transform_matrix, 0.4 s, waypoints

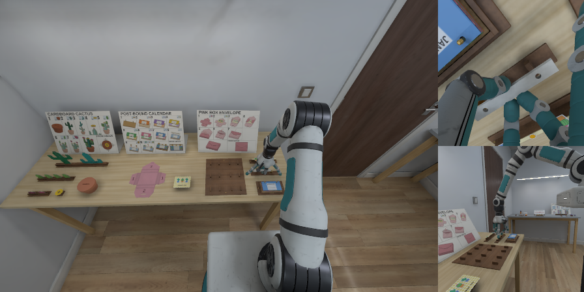R 585 -102 56, 0 0 -100, 100 -4 0, 14, tips 0 -15 146, 98 -32 141, 8 12 147, -8 13 146, -102 -33 138. Base. Camera 22 185 936, 66 -2 -75, -3 -100 0
matrix: 0.042 0.999 0.003 0.585 0.999 -0.042 -0.001 -0.102 -0.001 0.003 -1.000 0.056; gripper: 0.014; thumb: 0.000 -0.015 0.146; index: 0.098 -0.032 0.141; middle: 0.008 0.012 0.147; ring: -0.008 0.013 0.146; little: -0.102 -0.033 0.138
base: 0.000 0.000 0.000

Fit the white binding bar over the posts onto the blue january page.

matrix: 0.009 1.000 0.004 0.522 1.000 -0.009 -0.001 -0.139 -0.001 0.004 -1.000 0.062; gripper: 0.000; thumb: 0.000 -0.009 0.144; index: 0.103 -0.033 0.137; middle: 0.006 0.007 0.145; ring: -0.007 0.009 0.144; little: -0.093 -0.031 0.143
